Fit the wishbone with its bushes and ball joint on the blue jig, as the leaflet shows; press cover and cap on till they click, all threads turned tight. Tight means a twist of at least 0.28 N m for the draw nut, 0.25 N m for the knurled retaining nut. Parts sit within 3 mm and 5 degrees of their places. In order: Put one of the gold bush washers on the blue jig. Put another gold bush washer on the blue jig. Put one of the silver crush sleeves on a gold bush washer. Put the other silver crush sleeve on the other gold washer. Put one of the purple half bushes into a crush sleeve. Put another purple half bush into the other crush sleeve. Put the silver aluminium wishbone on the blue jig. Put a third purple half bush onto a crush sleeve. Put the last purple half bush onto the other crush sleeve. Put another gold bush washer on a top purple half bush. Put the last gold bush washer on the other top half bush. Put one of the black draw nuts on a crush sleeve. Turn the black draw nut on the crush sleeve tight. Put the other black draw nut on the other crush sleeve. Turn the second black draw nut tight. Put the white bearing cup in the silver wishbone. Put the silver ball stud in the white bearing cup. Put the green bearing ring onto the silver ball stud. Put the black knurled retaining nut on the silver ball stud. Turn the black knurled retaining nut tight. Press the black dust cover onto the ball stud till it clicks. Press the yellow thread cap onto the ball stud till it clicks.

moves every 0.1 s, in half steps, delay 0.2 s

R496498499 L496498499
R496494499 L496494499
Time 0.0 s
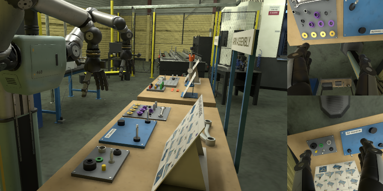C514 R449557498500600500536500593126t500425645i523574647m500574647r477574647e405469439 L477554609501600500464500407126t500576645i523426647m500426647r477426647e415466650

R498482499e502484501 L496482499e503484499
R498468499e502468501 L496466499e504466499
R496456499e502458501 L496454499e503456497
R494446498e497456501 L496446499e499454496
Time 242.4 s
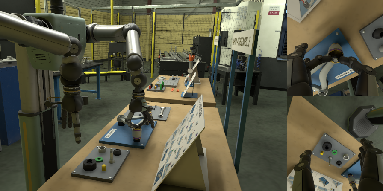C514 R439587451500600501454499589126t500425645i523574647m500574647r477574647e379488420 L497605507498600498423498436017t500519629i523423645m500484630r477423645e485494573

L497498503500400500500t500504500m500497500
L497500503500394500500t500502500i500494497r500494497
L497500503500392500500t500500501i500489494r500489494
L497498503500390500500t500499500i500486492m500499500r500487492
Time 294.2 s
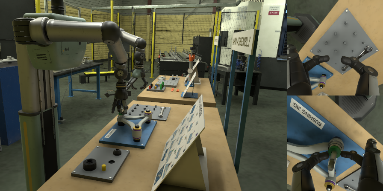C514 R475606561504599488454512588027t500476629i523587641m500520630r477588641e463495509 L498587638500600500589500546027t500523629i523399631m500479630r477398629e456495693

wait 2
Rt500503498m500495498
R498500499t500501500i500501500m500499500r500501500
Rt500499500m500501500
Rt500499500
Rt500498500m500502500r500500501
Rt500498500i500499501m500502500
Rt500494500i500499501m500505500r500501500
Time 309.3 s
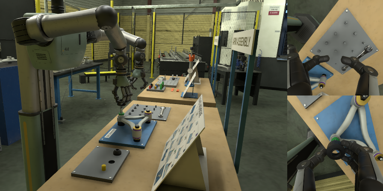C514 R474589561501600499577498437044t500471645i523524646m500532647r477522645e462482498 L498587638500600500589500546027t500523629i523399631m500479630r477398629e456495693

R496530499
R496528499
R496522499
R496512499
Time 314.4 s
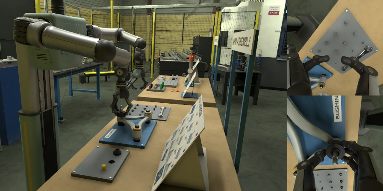C514 R475604561502600499409502541044t500470645i523523645m500531647r477520645e460516493 L498587638500600500589500546027t500523629i523399631m500479630r477398629e456495693

R495500496503592499500
R495502496503592499500
R493502495501594498500
R492500497501592498500
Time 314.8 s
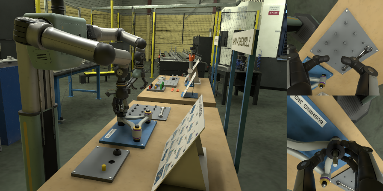C514 R475604560502600499456502590044t500470645i523523645m500531647r477520645e460518492 L498587638500600500589500546027t500523629i523399631m500479630r477398629e456495693

R492500497501592498500
R492500497503592499500
R492502497503592499500
R492502499503592499500
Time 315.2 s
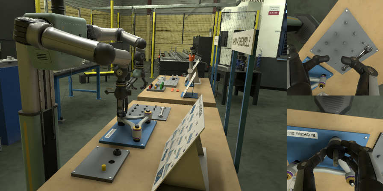C514 R475604560502600499523501597044t500470645i523523645m500531647r477520645e460518492 L498587638500600500589500546027t500523629i523399631m500479630r477398629e456495693

R492500499501594498500
R492500499501594498500
R492502499503580499500
R494502500503546499500
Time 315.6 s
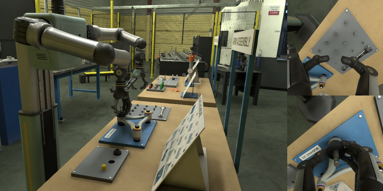C514 R474604560502600498580499560044t500470645i523523645m500532647r477521645e460518492 L498587638500600500589500546027t500523629i523399631m500479630r477398629e456495693

R494500500500516500500
hold
hold
R498498499
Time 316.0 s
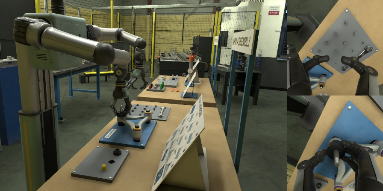C514 R474604560502600498591499542044t500471645i523524646m500532647r477521645e460518492 L498587638500600500589500546027t500523629i523399631m500479630r477398629e456495693

hold
R496498499
hold
R498498499
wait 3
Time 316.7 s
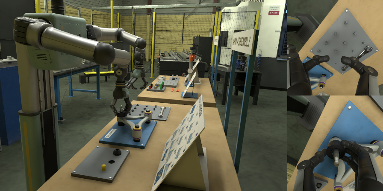C514 R474604560502600498590499543044t500471645i523524646m500532647r477521645e460518492 L497587638500600500589500546027t500523629i523399631m500479630r477398629e456495693

R496500501t500511497m500486497
R494502500t500505499i500498499m500494499r500499499e503490503
R494502500500498500500t500499500i500501500m500501500r500501500e505482504
Re505480504
R496502501500498500500t500499500i500501500r500501500
R496500501500490500500t500499500i500501500m500501500r500501500e505476504
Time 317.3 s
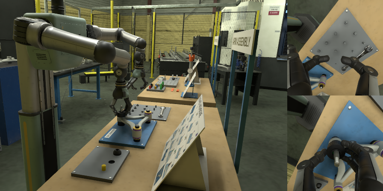C514 R474604560502600498590499543046t500470645i523525646m500534647r477522645e461514493 L498587638500600500589500546027t500523629i523399631m500479630r477398629e456495693

R496500499500452500500t500498500i500502500m500502500r500502500e509450510
R496498499499412502500t500494500i500507501m500505500r500508501
R498498499497394501500t500493500i500509501m500506500r500513501e506460513
R498498499497392501500t500495500m500503500r500513501
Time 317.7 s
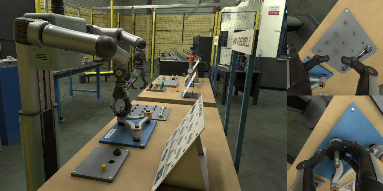C514 R474604560502600498577499564050t500468645i523526646m500536647r477525645e462507494 L498587638500600500589500546027t500523629i523399631m500479630r477398629e456494693

R498496499499390502500m500500499r500507500
R498498499499388502500t500499500i500502500m500497499r500501500
R499498497497388501500m500497500e502466518
R499498497497392501500
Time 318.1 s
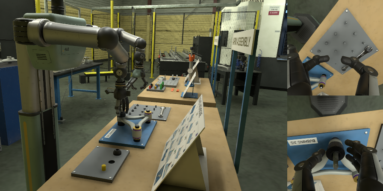C514 R474604560502600499505501600058t500463645i523534647m500539647r477537646e463500496 L497587638500600500589500546027t500523629i523399631m500479630r477398629e456495693

R498498499497390501500m500498500r500499500e501462520
R498498499497390501500m500499500
R498496499497390501500
R498498499499390502500e497464525
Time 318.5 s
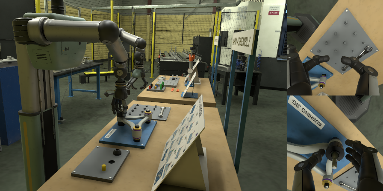C514 R474604560502600498430503571056t500463645i523535647m500536647r477536646e463492501 L498587638500600500589500546027t500523629i523399631m500479630r477398629e456494693

R499498497499390502500
R498498499497390501500e499488508
R498498499497392501500e501510503
R497500497497392501500e501504504
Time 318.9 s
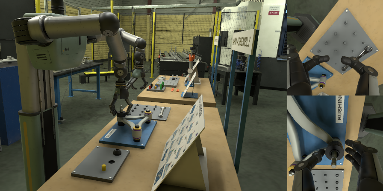C514 R474604561502600498400502496055t500463645i523535647m500536647r477536646e463486504 L498587638500600500589500546027t500523629i523399631m500479630r477398629e456495693

R499498497497392501500e500498500
R496498499497390501500e501506498
R496498499499390502500e501510498
R498498499499390502500e500498500
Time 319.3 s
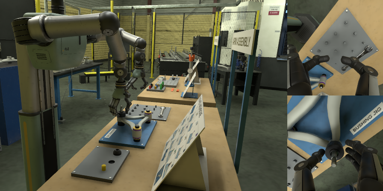C514 R474604560502600498435500424055t500463645i523535647m500536647r477536646e463487504 L498587638500600500589500546027t500523629i523399631m500479630r477398629e456495693

R498498499497390501500e500498506
R498498499497390501500e499496508
R498500499497390501500e501502498
R496498499497388501500t500502500i500498500m500498500r500498500e501502498
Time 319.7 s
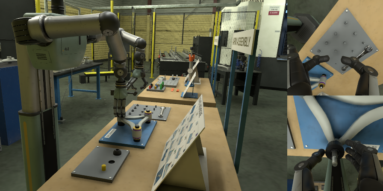C514 R474604561502600498512498401055t500463645i523535647m500536647r477536646e463486504 L498587638500600500589500546027t500523629i523399631m500479630r477398629e456495693

R496498499499390502500t500505500i500495500m500495500r500495500e500500500
R498498499499398502500m500495500
R497500497497436501500t500505500i500496500m500495500r500495500
R496500499500486500500t500502500i500499500m500499500r500499500
